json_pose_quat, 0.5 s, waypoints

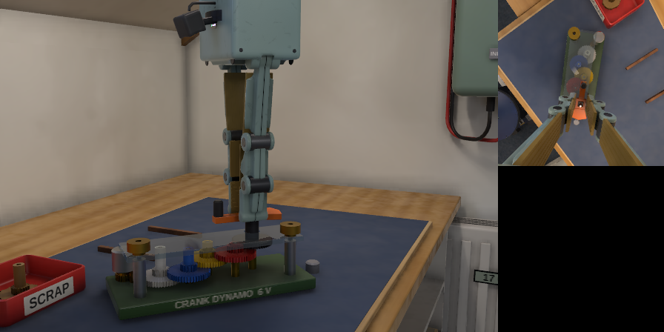R 862 -155 114, 0 0 -100, 75 -66 0, 24. Camera 570 426 259, 44 -88 -16, -89 -45 0
{"arm": {"position": [0.862, -0.155, 0.114], "rotation": [0.002, 0.910, 0.414, 0.001], "gripper": 0.024}}

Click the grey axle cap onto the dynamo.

{"arm": {"position": [0.862, -0.155, 0.123], "rotation": [0.001, 0.910, 0.415, 0.000], "gripper": 0.034}}
